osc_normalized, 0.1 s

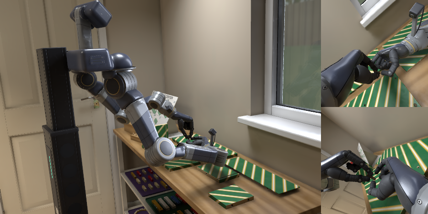R 456 -143 882, -40 92 0, 92 40 0, 11, tips 18 28 106, 18 66 108, 7 44 73, -10 40 63, -21 39 57. L 454 -147 906, 10 -12 -99, -93 33 -14, 0, tips 15 -39 124, 16 -56 126, 7 -45 63, -10 -42 56, -22 -42 51. Base. Camera -383 -1216 1330, 53 83 -20, 83 -55 -6

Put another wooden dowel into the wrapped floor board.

[0.000, 0.000, 0.000, 0.000, 0.000, 0.000, 0.76, 0.000, 0.000, 0.000, 0.000, 0.000, 0.000, 0.000, 0.000, 0.000, 0.001, 0.001, 0.008, -0.002, 0.001, 0.014, 0.000, 0.000, 0.000, 0.000, 0.000, 0.000, 1.00, 0.000, 0.000, 0.000, 0.000, 0.000, 0.000, 0.000, 0.000, 0.000, 0.000, 0.000, 0.000, 0.000, 0.000, 0.000, 0.000, 0.000, 0.000]
